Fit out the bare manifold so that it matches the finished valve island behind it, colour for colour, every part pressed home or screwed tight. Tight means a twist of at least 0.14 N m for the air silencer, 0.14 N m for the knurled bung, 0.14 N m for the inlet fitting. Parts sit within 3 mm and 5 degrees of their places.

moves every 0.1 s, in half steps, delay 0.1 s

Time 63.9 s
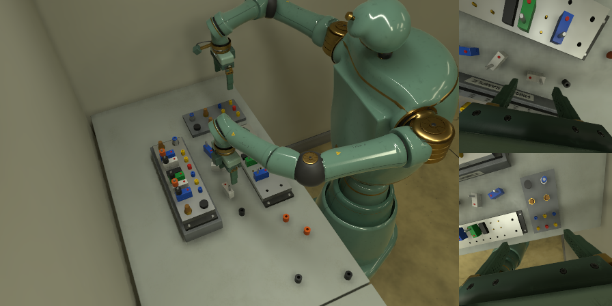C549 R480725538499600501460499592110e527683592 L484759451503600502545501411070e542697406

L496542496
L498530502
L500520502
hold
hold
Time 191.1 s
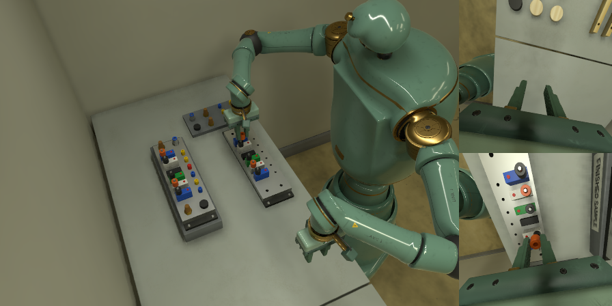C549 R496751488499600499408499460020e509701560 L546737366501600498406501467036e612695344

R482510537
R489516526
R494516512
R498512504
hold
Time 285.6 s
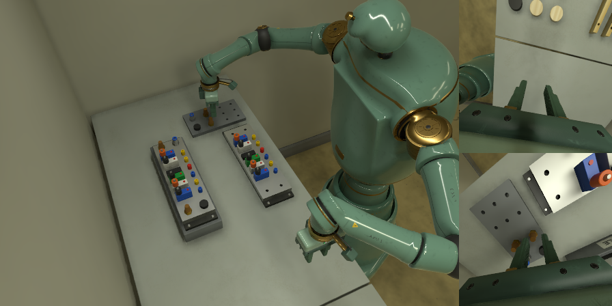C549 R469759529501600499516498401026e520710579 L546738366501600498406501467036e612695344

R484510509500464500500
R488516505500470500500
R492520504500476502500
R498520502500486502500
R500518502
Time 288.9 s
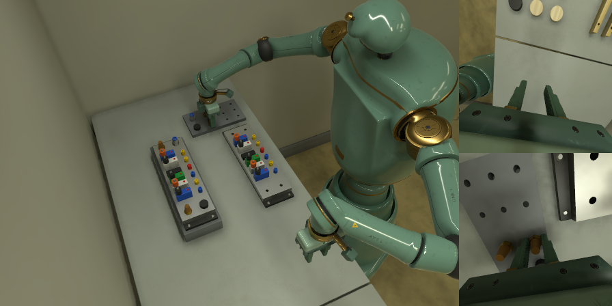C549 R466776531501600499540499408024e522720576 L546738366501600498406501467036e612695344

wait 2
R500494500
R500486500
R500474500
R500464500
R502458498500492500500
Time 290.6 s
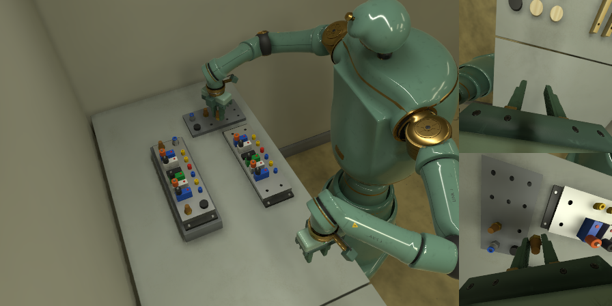C549 R477760522501600500583499444024e521715578 L546738366501600498406501467036e612695344

R531502475500462498500
R531502475500462500500
R531504477500462500500
R531508477500462500500
R529514479500464500500
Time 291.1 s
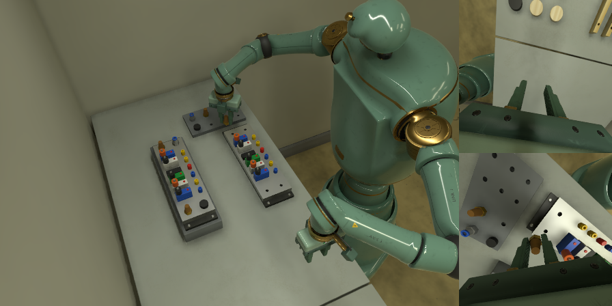C549 R484761516501600500597499476024e521717576 L546737366501600498406501467036e612695344

R521522485500472500500
R510526492500482500500
R504522496500490500500
R502516500
hold
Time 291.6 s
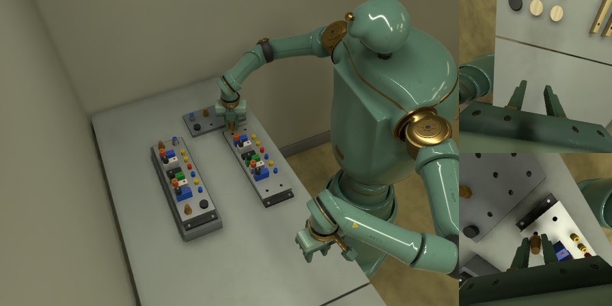C549 R488767514501600501600499495024e523722575 L546738366501600498406501467036e612695344

hold
hold
R500502502
hold
R502504502
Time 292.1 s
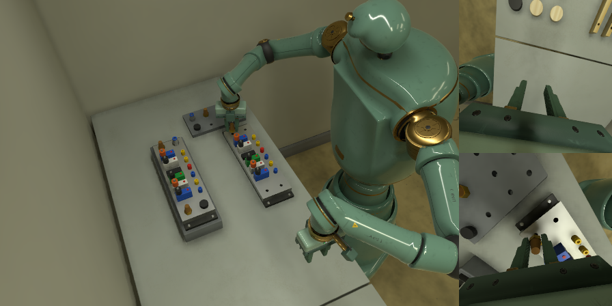C549 R488768514501600501600499495024e523722575 L546738366501600498406501467036e612695344

R502504502
R502504502
R502504500
R500504500
R500504500
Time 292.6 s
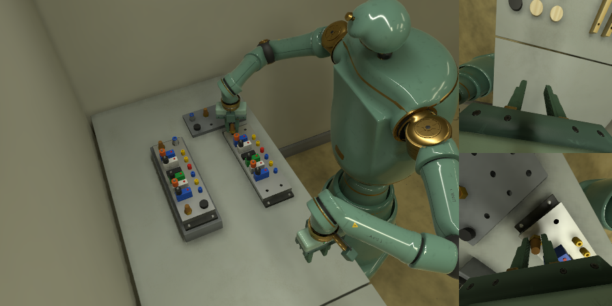C549 R488769514501600501600499494024e524723575 L546738366501600498406501467036e612695344

R500504502
R502504500
hold
R502502500
hold
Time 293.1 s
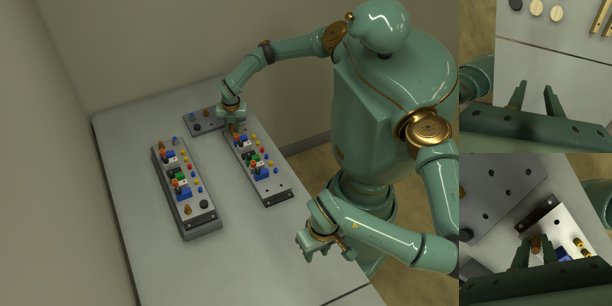C549 R488770514501600501600499494024e524723575 L546738366501600498406501467036e612695344

hold
hold
R500500500
R502502500
R502502500
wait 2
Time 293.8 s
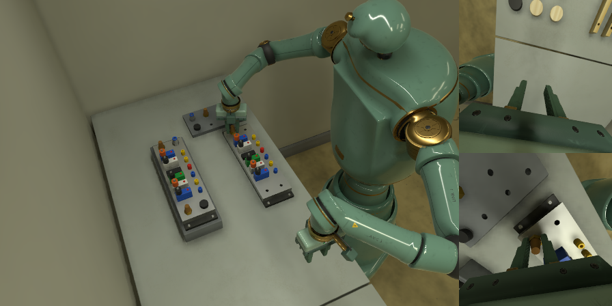C549 R488771514501600501600499494024e524724575 L546738366501600498406501467036e612695344

R502500500
R502502500
hold
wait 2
R502502500
R502504500
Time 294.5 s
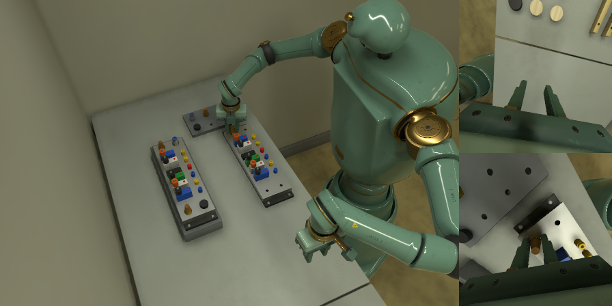C549 R488771514501600501600499494024e524724575 L546738366501600498406501467036e612695344

hold
hold
R502504500500512500500
R502504500500524500500
R502504500500538500500e504504500
R502504502500550500500
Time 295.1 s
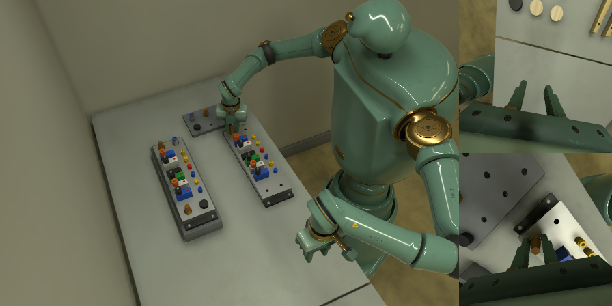C549 R488771514501600501599499483024e524724575 L546738366501600498406501467036e612695344

R502504502500560500500
R502504502500566500500
R500504502500568498500
R500504502500570500500
R500504502500570500500
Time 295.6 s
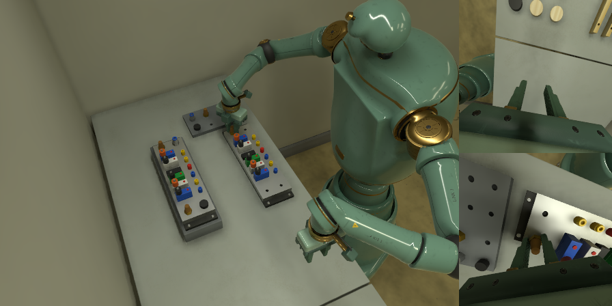C549 R488771514501600500575499434024e524722576 L547738366501600498406501467036e612695344

R500504502500570500500
R500504502500570500500
R500504502500570500500
R498504502500570500500
R498502504500570500500
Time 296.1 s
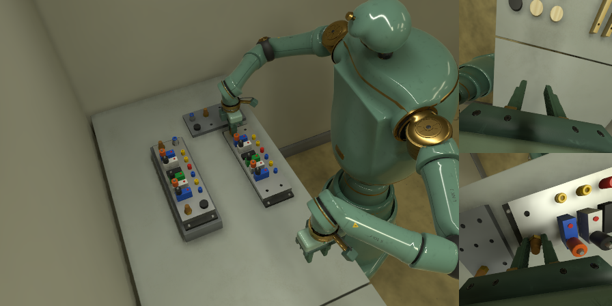C549 R488771513501600498521498402024e523719577 L547738366501600498406501467036e612695344

R498502504500570500500
R500504504502568500500
R500504504502564500500
R500502504502558500500
R500502504502546500500
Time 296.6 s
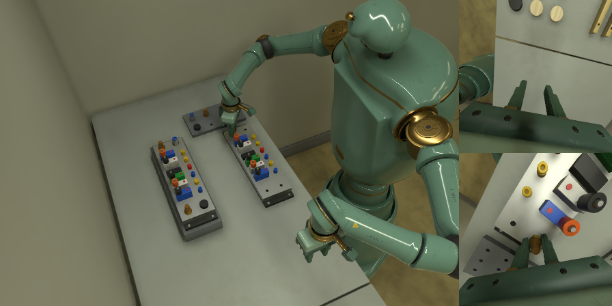C549 R488771512500600498463498407024e522717577 L546738366501600498406501467036e612695344

R500502504500534500500
R500502504500518500500e502506500
hold
hold
hold
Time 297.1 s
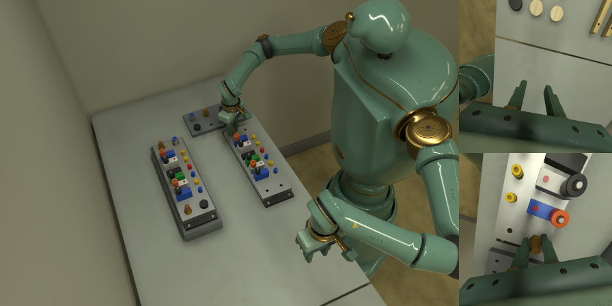C549 R488771512500600498445498416024e522718577 L546738366501600498406501467036e612695344

R500502504502516500500
R500502504502532500500
R500502504502550500500
R500502504502564500500
R500502504500578500500
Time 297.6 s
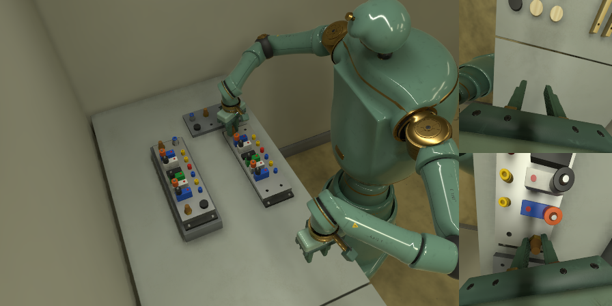C549 R488771512499600498430498429024e522717577 L546738366501600498406501467036e612695344

R500502504500586500500
R500504504502588498500
R500504502502590498500
R500504502500590500500
R500502502500590500500
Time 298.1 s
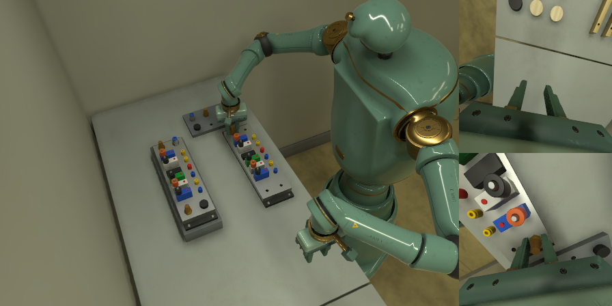C549 R487771512499600499400499504024e521714577 L546738366501600498406501467036e612695344

R502502504500590500500
R502502504500590500500
R502502504500590498500
R502502502500590498500
R502502502500590498500
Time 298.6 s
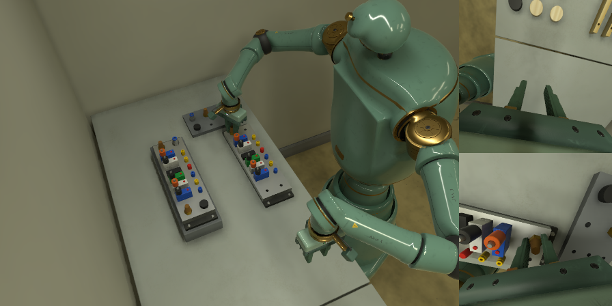C549 R486772513498600500433499575024e520712578 L546738366501600498406501467036e612695344

R502502502500590500500
R502502502500590500500
R502502504500590498500
R502502502500590498500e500500500
R504504502500590500500
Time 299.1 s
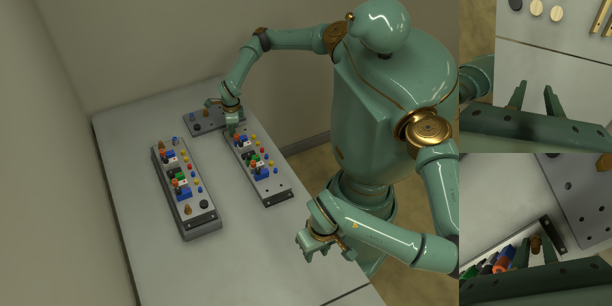C549 R486772514499600501508499600024e519710578 L546738366501600498406501467036e612695344

R504504502500590500500
R504502502500588498500
R502502502500582498500
R502502502500574500500
R502502502500558500500
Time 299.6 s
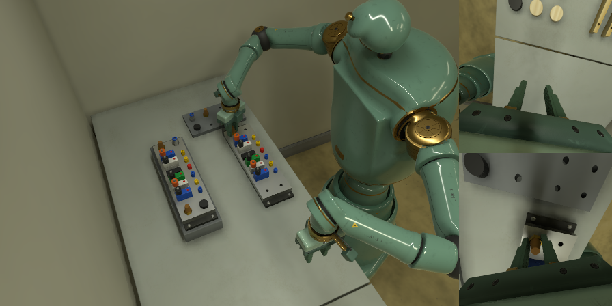C549 R487772514500600501575499566024e519709578 L546738366501600498406501467036e612695344

R504502502500542500500
R504502502500524500500
hold
hold
R502502502500500498514
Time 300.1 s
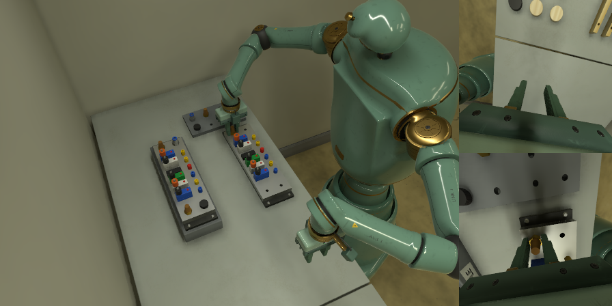C549 R487772514500600501589500545024e519708578 L546738366501600498406501467036e612695344

R502500502500500498509
hold
hold
hold
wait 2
R500498500500484502500
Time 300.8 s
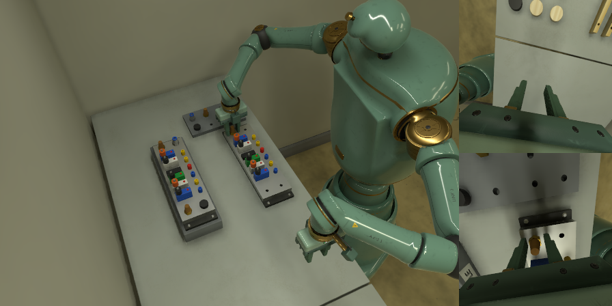C549 R488772514501600501589499545033e519708578 L546737366501600498406501467036e612695344

R500498500500466502500
R502500500500444500500
R502500500500428500500
R500500500500414500500
R500498500502404500500
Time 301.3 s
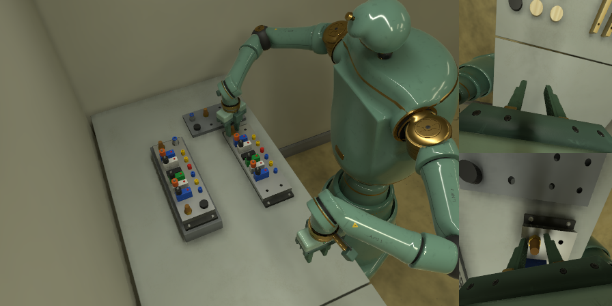C549 R487772514500600501561499579033e519709578 L546738366501600498406501467036e612695344

R500498500502400500500
R500498500500400500500
R502500500500400500500
R502500502500400500500
R500500502500400500500
